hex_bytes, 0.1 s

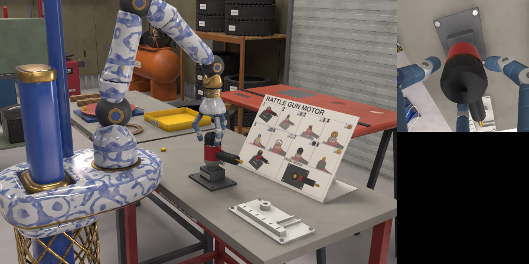R 51 475 1448, 1 100 -1, 98 -1 -22, 65, tips 0 -41 146, 35 20 146, -35 20 146. Base. Camera 637, 0 30 95, 100 0 0

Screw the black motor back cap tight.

7F38008058057ED55689E800800800800800800800800800800800800
